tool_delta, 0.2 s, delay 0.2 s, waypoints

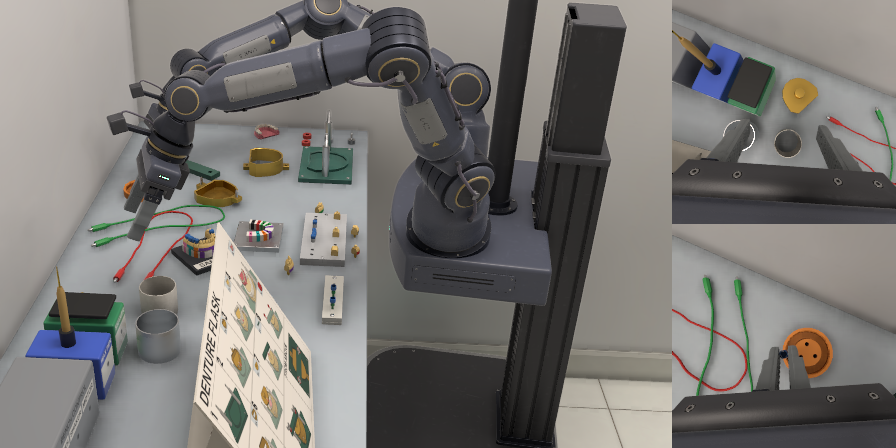R -366 800 1610, -41 88 -22, -48 0 88, 10. L -298 681 1186, -44 89 -12, -26 0 97, 81. Camera 1640, 2 50 87, 100 -3 0

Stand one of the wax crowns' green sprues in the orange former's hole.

R501535527496500506497 L500500500500501501500
